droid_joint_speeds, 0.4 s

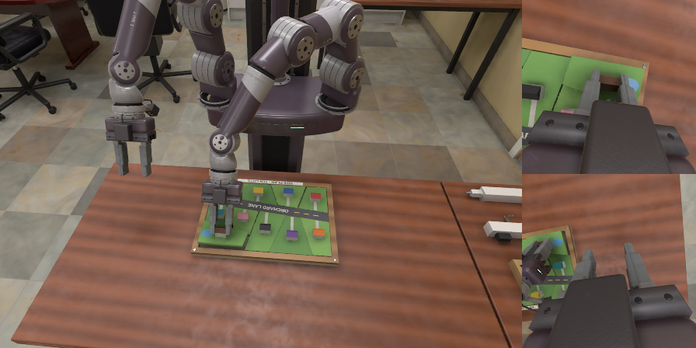R joints 26 8 4 128 -138 -18 117, 427 -317 203, 48 0 -88, 0 -100 0, 45. L joints -46 19 61 59 119 -27 -82, 479 -118 56, 57 -3 -82, 0 -100 3, 28. Torso joints 616. Base. Camera 912 24 725, -69 -6 -73, -8 100 -1

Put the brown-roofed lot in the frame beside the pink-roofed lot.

[0.00, 0.00, 0.00, 0.00, 0.01, 0.00, -0.01, 0.52, 0.01, 0.01, 0.02, -0.02, -0.03, 0.01, 0.02, 1.00, 0.000, 0.000, 0.000, 0.000]
